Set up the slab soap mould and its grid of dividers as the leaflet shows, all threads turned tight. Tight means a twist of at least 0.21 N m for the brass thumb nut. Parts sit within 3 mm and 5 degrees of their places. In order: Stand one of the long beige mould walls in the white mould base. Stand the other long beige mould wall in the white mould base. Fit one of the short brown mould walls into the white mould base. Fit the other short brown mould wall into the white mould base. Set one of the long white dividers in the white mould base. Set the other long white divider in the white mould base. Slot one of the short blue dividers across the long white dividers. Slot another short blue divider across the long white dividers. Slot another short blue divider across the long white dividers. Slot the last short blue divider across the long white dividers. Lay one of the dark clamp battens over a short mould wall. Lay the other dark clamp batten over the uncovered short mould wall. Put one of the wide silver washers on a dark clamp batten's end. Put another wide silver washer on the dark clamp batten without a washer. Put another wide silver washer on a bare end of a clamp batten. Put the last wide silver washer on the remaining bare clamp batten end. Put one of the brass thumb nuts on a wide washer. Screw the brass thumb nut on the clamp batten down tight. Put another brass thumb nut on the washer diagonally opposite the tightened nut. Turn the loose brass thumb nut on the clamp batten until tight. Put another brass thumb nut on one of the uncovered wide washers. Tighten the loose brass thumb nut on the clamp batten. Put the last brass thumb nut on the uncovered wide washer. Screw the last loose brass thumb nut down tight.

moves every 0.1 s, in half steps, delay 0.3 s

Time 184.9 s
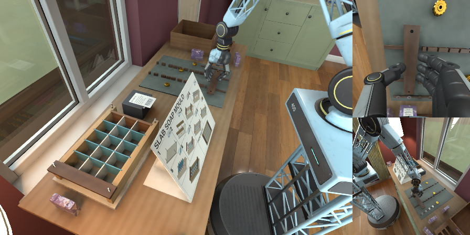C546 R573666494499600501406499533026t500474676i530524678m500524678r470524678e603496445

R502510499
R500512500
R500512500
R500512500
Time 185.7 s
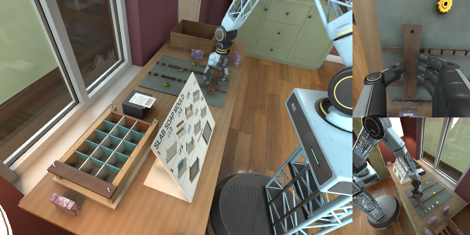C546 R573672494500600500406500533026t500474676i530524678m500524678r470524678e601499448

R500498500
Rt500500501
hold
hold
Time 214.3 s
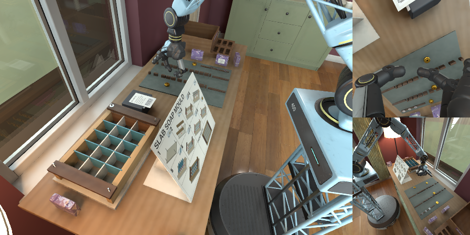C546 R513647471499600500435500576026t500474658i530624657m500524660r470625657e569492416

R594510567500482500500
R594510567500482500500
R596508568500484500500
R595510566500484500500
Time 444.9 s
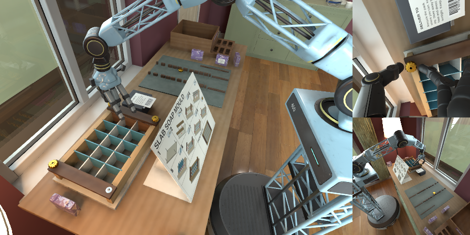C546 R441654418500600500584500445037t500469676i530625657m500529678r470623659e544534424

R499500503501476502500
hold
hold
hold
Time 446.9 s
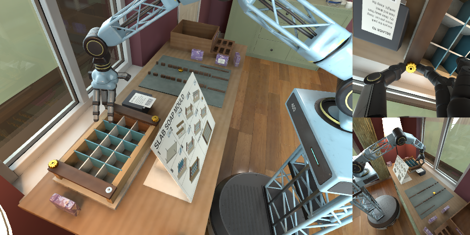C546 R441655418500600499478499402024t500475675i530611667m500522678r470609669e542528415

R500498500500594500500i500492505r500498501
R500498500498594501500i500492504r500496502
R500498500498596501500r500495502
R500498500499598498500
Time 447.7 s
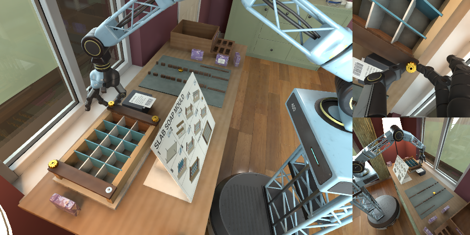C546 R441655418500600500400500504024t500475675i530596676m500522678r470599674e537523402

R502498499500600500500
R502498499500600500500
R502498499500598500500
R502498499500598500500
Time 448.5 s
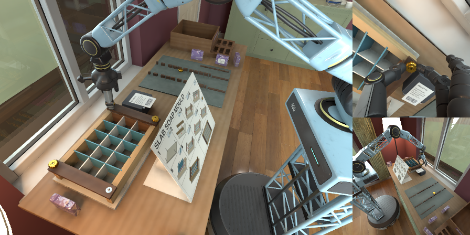C546 R441655418500600500492500600024t500475675i530595676m500523678r470595676e532522385

R502498499500598500500
R502498499500598500500
R502498499500596500500
R501498497500594500500
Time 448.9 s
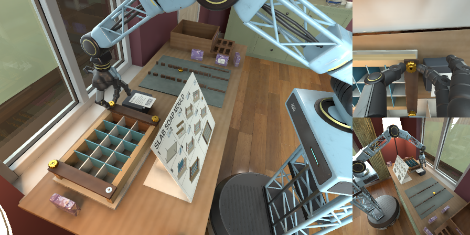C546 R441655418500600500552500586024t500475675i530595676m500522678r470595676e531523381

R501498497500594500500
R499498498500594500500
R500498500498592501500
R500498500498588501500
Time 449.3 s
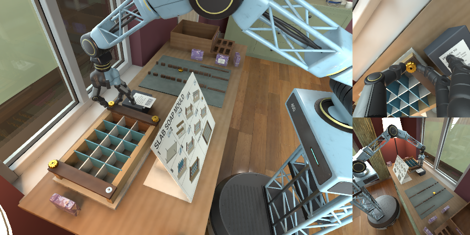C546 R441655419500600500597500524024t500475676i530595676m500522678r470595676e529525371

R502498499499582498500
R499498498499556498500e492518470
R499498498500524500500
hold
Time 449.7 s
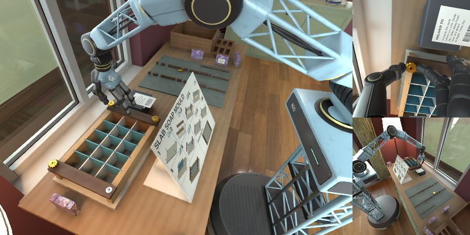C546 R441655419500600500592500461024t500475676i530595676m500522678r470595676e527528365

hold
R500498500500494500500t500509497m500484494
R500498500500484500500t500504499m500493498
R500498500500454500500t500499500m500501500
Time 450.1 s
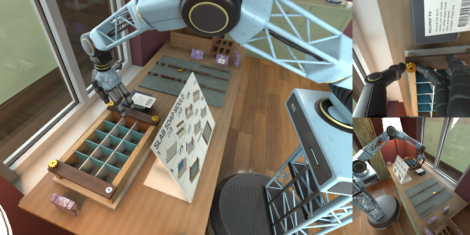C546 R441655419500600500587500451024t500475676i530595676m500522678r470595676e526530363

R500498500500424500500
R499498498500406500500t500499500
R500498500501404502500t500499500m500500499
R503500501501406502500t500498500m500501500
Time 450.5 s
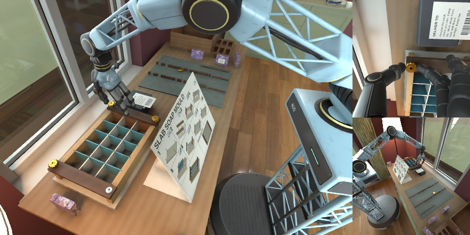C546 R441655418500600500598500479028t500473676i530595676m500524679r470595676e527528365

R502500499500406500500t500496500m500504500
R500500500502406499500m500504500
R500500500500404500500t500498500i500511494r500511494
R500500500500402500500i500519490r500517491
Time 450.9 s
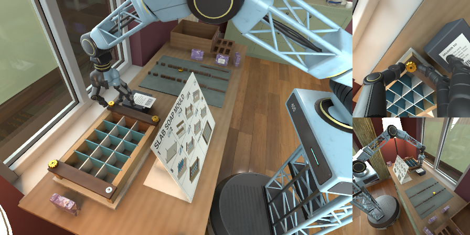C546 R441655418500600500589500546031t500472676i530595676m500526678r470595676e529525372

R501498502500402500500i500520488r500517490
R500498500500402500500i500515489r500515490
R500498500500402500500i500510492r500513491
R500500500500402500500i500511491r500510493
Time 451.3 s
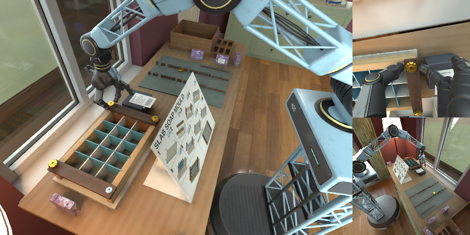C546 R441655418500600500537500593036t500470676i530613667m500529678r470610668e531523379

R500500500500402500500m500499500r500506495
R501500502500402500500
R501500502500402500500
R502500499500402500500
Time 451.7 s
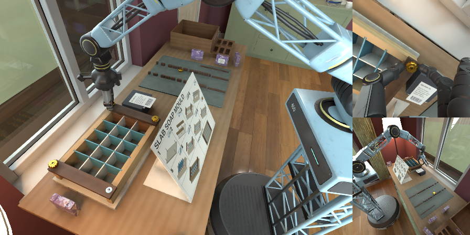C546 R441655418500600500467500594036t500470676i530623659m500529678r470623659e533522386

R502500499500404500500r500501499
R500498500500404500500e515502543
R500500500500402500500
R501500502500402500500
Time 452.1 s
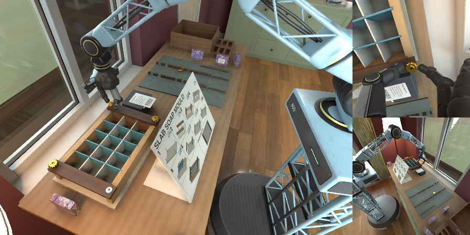C546 R441655418500600500413500549035t500470676i530625657m500528678r470624657e535522394

R500500500500402500500
R500498500500402500500
R500500500500404500500
R501500502501406502500
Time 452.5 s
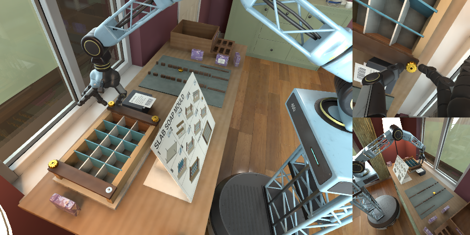C546 R441655418500600500402500480035t500470676i530625657m500528678r470625657e538523402

R500500500501406502500
R500500500500406500500
R500502500502406499500
R500500500502406499500
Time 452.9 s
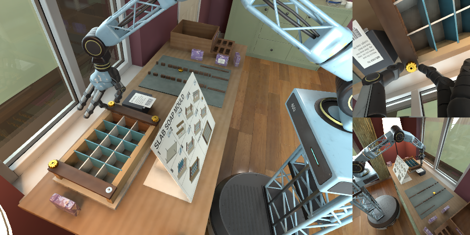C546 R441654418499600500438499421035t500470676i530625657m500528678r470625657e540525409

R500498500500406500500
R500500500500406500500e512520535
R501502502500406500500
R500500500500408500500
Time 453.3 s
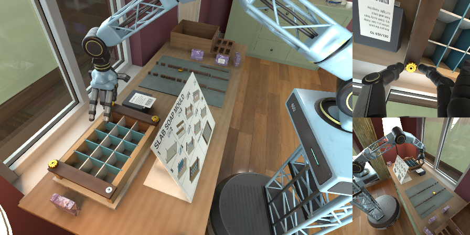C546 R441654418500600500494500400035t500470676i530625657m500528678r470625657e541527414

R500498500500408500500
R500502500500410500500
R500502500501410502500e511524534
R501500497501410502500e518546555
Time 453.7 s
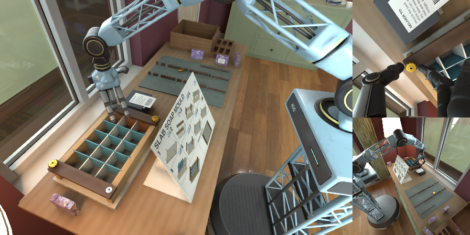C546 R441654418500600500565500424035t500470676i530625657m500528678r470625657e544532422

R502500499500418500500e520560561
R499500503500452500500e512544540
R498500501500484500500
hold
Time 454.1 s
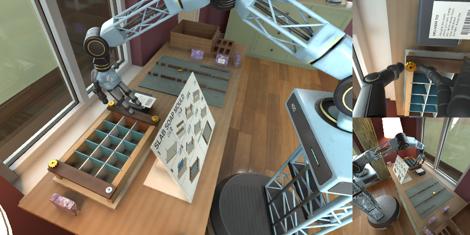C546 R441654418500600499598500478035t500470676i530625657m500528678r470625657e547540432

hold
hold
Rt500501500m500499500
R502500499500502500500t500504500m500496500
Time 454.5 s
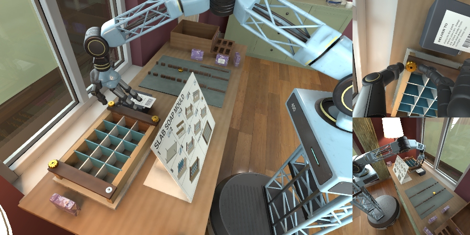C546 R441654418500600499599500486035t500470676i530625657m500528678r470625657e547543433

R500500500502512499500t500505500m500494500
R500500500500540500500t500505500m500494500
R500500500500570500500t500501500m500494500
R500498500500586500500t500507498i500499501m500489496r500498502e497482485
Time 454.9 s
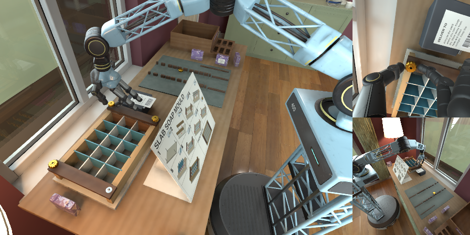C546 R441655418500600500598500482029t500472676i530625657m500525678r470625657e547542433

R500498500500588500500t500517493i500496504m500474488r500493506
R500500500500588500500t500527488i500492507m500461479r500493506
R500498500500590500500t500527488i500491507m500460479r500492506
R500496500500592500500t500527488i500492507m500460478r500492506
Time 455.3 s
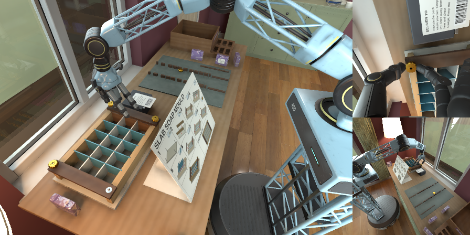C546 R441655418500600500574500432024t500475676i530624658m500522678r470623659e546539430

R500496500501592502500i500492506r500492506e498480482
R500496500501592502500i500492505r500492505
R500496500498592501500i500492505r500492505
R500496500498590501500i500494504r500492505
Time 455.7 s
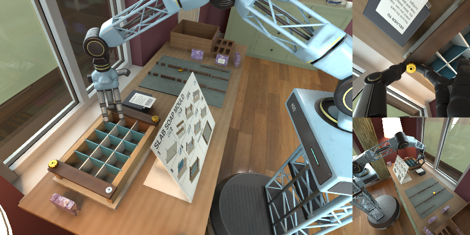C546 R441655418500600500516500401022t500476675i530613666m500521677r470613666e545535425

R501496502500582500500i500493504r500492505
R501496502500572500500r500492504
R501496502500568500500
R501496502500566500500i500497501r500496502
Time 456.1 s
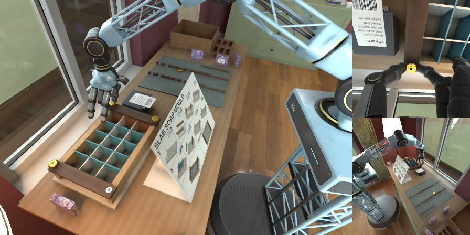C546 R441655418500600500454500411022t500476675i530605672m500521678r470603673e543531420

R501496502500566500500i500497501m500459478r500496501
R501496502500564500500e496490483
R501496502500564500500i500496502
R501496502500566500500
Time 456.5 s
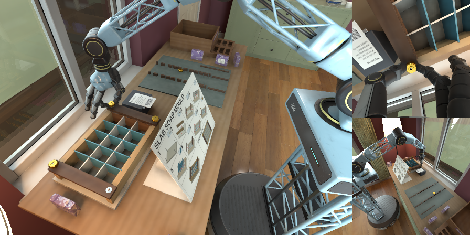C546 R441655418500600500417500444022t500476675i530599675m500521678r470596676e542528416

R501496502500566500500
R501496502500566500500
R502496503500566500500
R501496502500566500500
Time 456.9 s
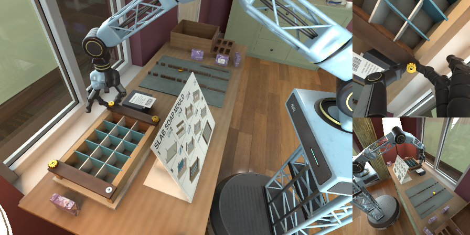C546 R441655418500600500401500487022t500476675i530595676m500521678r470594676e540526411

R501496502500566500500
R501496502500564500500e495492482
R502496503500552500500
R502496503500536500500
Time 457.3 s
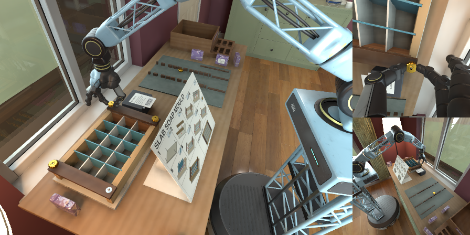C546 R441655418500600500404500529022t500476675i530595677m500521678r470594676e539525407

R500498500500498500500
hold
hold
hold
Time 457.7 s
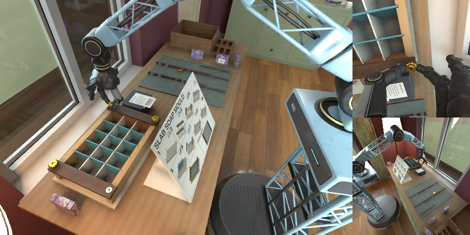C546 R441655418500600500416500554022t500476675i530595677m500521678r470594676e538524405

hold
R500498500500508500500
R500498500500516500500
R500498500499520498500
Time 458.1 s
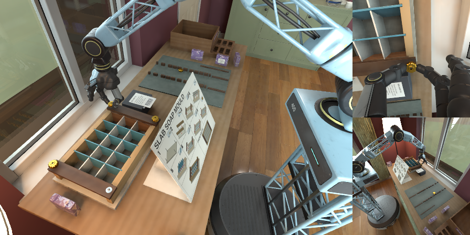C546 R441655418500600500414500551022t500476675i530595677m500521678r470594676e538524405

R500498500499520498500
R500500500500498500500
hold
hold
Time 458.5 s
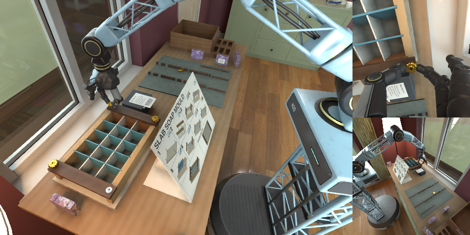C546 R441655418500600499421500561022t500476675i530595677m500521678r470594676e538524404

hold
hold
R500500500500508500500
R500498500500512500500
R500498500502510499500
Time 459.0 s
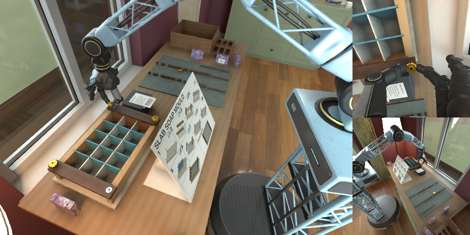C546 R441655418500600500418500557022t500476675i530595677m500521678r470594676e538524404

hold
hold
Rt500520492m500468485
Rt500507498m500488496
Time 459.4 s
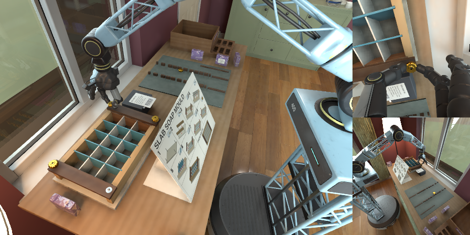C546 R441655418500600500421500561022t500476675i530595677m500521678r470594676e538524403

R500496500t500499500m500500501
R500494500m500501500
R500486500
R501474502t500500499m500500499
R505454504t500498499i500504498m500503499r500504498
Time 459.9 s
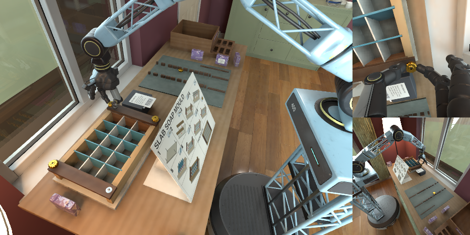C546 R441655418500600500421500561026t500474676i530595677m500523679r470594676e538524403

R512442514t500495500i500512493m500506500r500512494
R531448539500498500500i500517491r500516491
R551464565500496500500i500516490r500520488
R565486582499496498500t500498501i500516489
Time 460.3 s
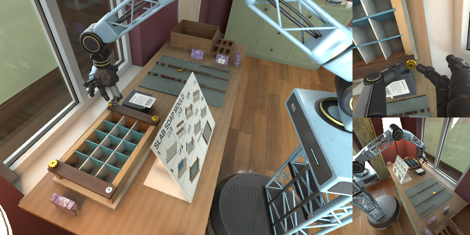C546 R441648419500600501421500562029t500473675i530597676m500525678r470596675e540518403

R568502587499496498500i500507495r500510493
R569512588499496498500i500507494r500508494e544488557
R568514589500494500500i500505495r500507495
R570514590500494500500i500506495
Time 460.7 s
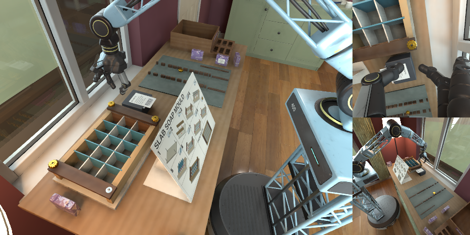C546 R452642433500600500420500560037t500469676i530616665m500529678r470617663e549511411

R568514587500494500500
R568514587500496500500
R569514588500494500500r500501499
R568514590500494500500
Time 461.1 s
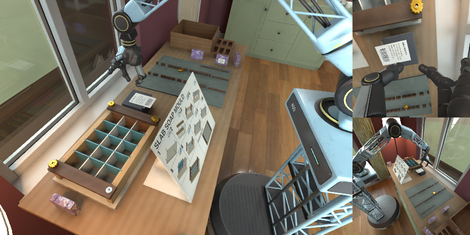C546 R466645451500600500417500556037t500468676i530624658m500529678r470624657e558510422

R568514589501494497500
R569514588501494497500r500502498
R568514587500494500500e546508551
R571514587500494500500e549510551
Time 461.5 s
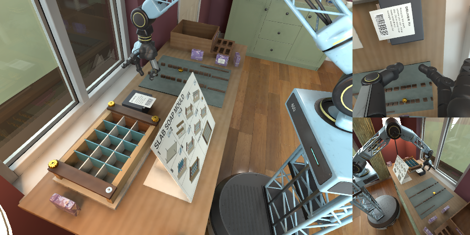C546 R480648470499600500415500553037t500468676i530625657m500529678r470623658e566510432

R569514588500494500500
R568514589500494500500
R567514588502496499500
R569514588502496499500
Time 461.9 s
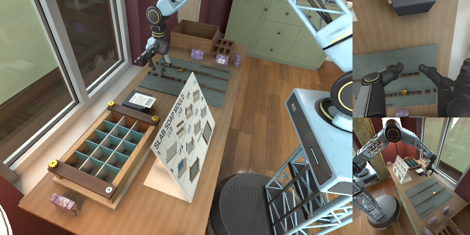C546 R494651489500600500413500549037t500468676i530625657m500529678r470623659e575512442

R568516587500494500500
R569516588
R568520587500496500500
R560536575502496499500e536540543
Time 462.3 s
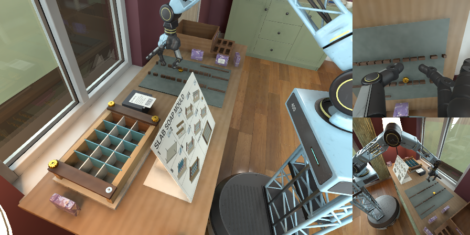C546 R508654507500600500411500545037t500468676i530625657m500529678r470623659e583517451

R550550563502496499500e527548540
R531554539
R512546518501498502500
R502528503
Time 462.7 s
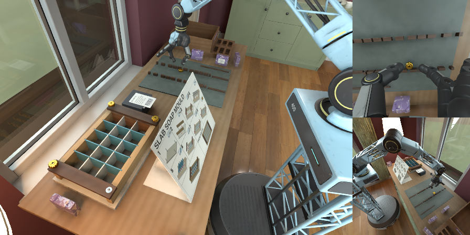C546 R521660524500600499409501542037t500468676i530625657m500529678r470623659e590525460

R500516500
hold
hold
hold
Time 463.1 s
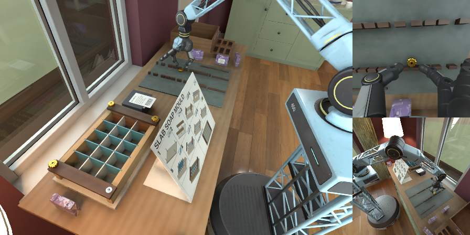C546 R524668528500600500409500541037t500468676i530625657m500529678r470623659e591530463

hold
R500500500
R500502500500502500500
R500504500502504499500
R500506500502504499500
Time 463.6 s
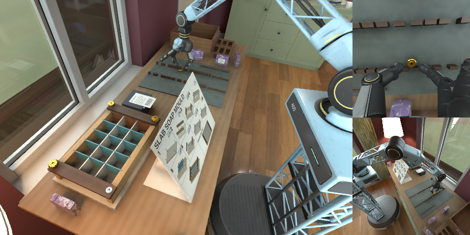C546 R524669528500600500409500541037t500468676i530625657m500529678r470623659e591530463

R499508498
R500510500500502500500
R500512500
R500512500
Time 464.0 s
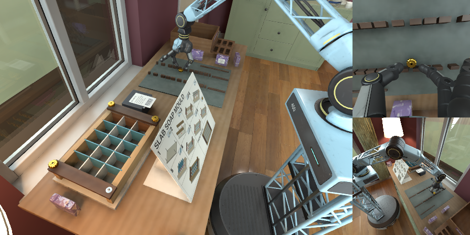C546 R524670528500600501410500543037t500468676i530625657m500529678r470623659e590531463

R500512500
R500512500
R500512500
R500510500
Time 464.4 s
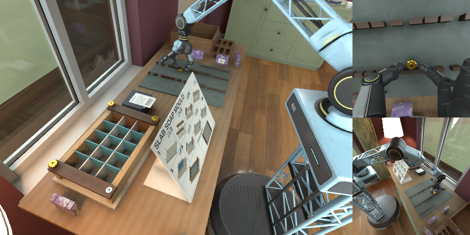C546 R524672528500600500410500544037t500468676i530625657m500529678r470623659e589532463

R500510500
R500512500
R499512498
R501510497
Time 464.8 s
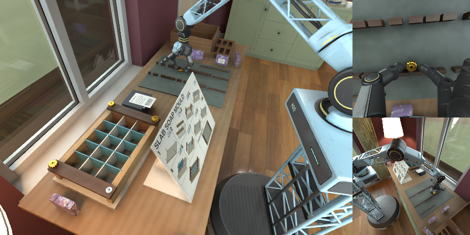C546 R524675528500600500410500544037t500468676i530625657m500529678r470623659e588534463

R500500500
Rt500499500
R500500500
hold
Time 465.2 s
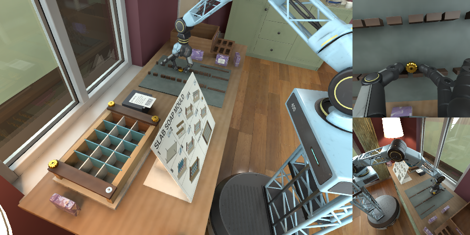C546 R524676528500600500410500544037t500469676i530625657m500529678r470623659e588535464

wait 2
Rt500501500r500502498
Rt500504500m500496500
R502498499t500505500m500495500
Rt500505500
Rt500505500m500495500
Rt500505500m500495500
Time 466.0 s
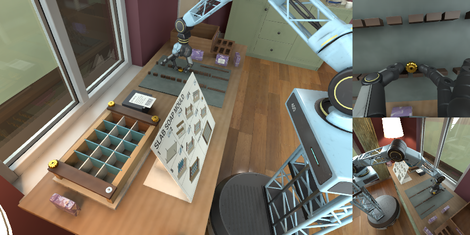C546 R524676528500600500410500544032t500471676i530625657m500526678r470622659e588535464

Rt500501500m500499500
Rt500504499i500499501m500493498r500501499
Rt500508497i500495504m500486495r500498502
Rt500511496i500491508m500482493r500494505
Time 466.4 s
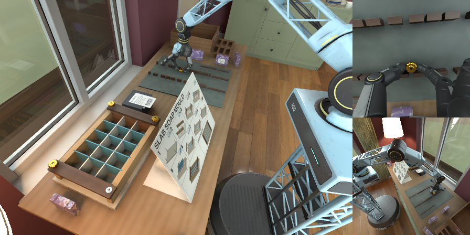C546 R524676528500600500410500544026t500474676i530625657m500524679r470622660e588535464

Rr500492506
Rt500512496i500492506m500483494r500492506
Ri500492506r500494504
R499490498i500492505r500498501
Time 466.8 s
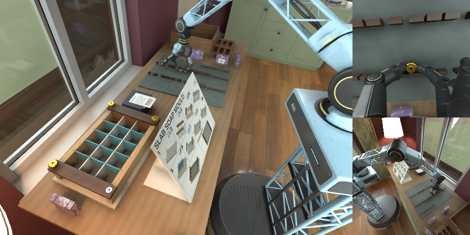C546 R524676528500600500410500544024t500475676i530617663m500522678r470615665e588535464

R499478498i500493505
R499456498500496500500
R500438500500492500500i500496503r500504497
R498416497500484500500i500501499r500504497
